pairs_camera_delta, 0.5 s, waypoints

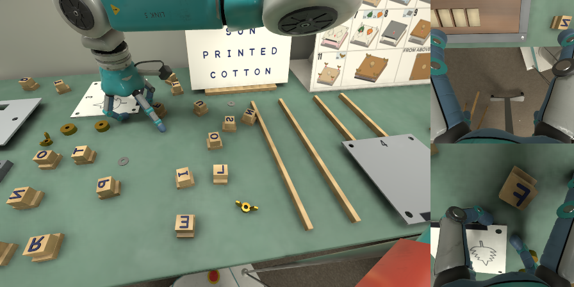R -195 -77 423, -7 58 81, -63 60 -49, 36, tips 0 -25 111, 100 0 105, 0 25 111, -93 0 111. L -406 139 73, 0 64 77, 61 -61 51, 126, tips 0 89 112, 89 0 112, 0 -89 112, -89 0 112. Base. Head -30 50. Camera 1075, 0 -64 -77

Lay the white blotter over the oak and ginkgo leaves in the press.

R: position x=-1 y=+2 z=+6 rotation rx=+0.2 ry=-0.3 rz=-0.1 grip=+1 thumb thumb_x=+0 thumb_y=+0 thumb_z=+1 index index_x=-5 index_y=+0 index_z=+5 middle middle_x=+0 middle_y=+0 middle_z=+0 ring ring_x=-3 ring_y=+0 ring_z=-3 | L: position x=+0 y=+0 z=+1 rotation rx=+0.1 ry=+0.3 rz=+0.4 thumb thumb_x=+0 thumb_y=+0 thumb_z=+0 index index_x=+0 index_y=+0 index_z=+1 middle middle_x=+0 middle_y=+0 middle_z=+0 ring ring_x=+0 ring_y=+0 ring_z=+0 | base forward=+0 left=+0 turn_left=+0.0 | head pan=+0.5 tilt=+0.0
